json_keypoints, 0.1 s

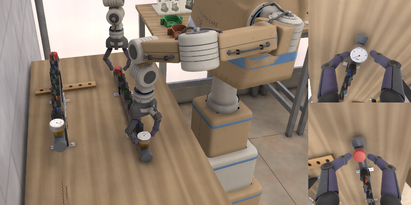R 333 -330 68, 0 0 -100, -93 36 0, 39, tips 0 -28 146, 0 28 146. L 392 166 81, 1 0 -100, 97 26 1, 51, tips 0 34 146, 0 -33 147. Base. Camera 695 1043 840, -30 -77 -56, -94 35 1
{"right": {"points": [333.1, -330.4, 187.8, 360.8, -341.0, 67.8, 305.4, -319.7, 67.8], "thumb": [0.0, -28.2, 146.0], "index": [0.0, 27.7, 146.4]}, "left": {"points": [390.8, 165.5, 201.3, 425.9, 175.0, 81.6, 357.2, 156.3, 81.1], "thumb": [0.0, 34.4, 145.9], "index": [0.0, -33.4, 146.5]}, "base": [0.0, 0.0, 0.000]}

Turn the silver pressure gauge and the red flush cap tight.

{"right": {"points": [333.5, -330.9, 188.2, 362.8, -327.0, 68.1, 303.9, -334.6, 68.2], "thumb": [0.0, -27.8, 145.9], "index": [0.0, 27.0, 146.4]}, "left": {"points": [391.5, 164.6, 201.1, 418.0, 189.6, 81.3, 365.9, 140.8, 80.9], "thumb": [0.0, 34.5, 145.9]}, "base": [0.0, 0.1, 0.000]}
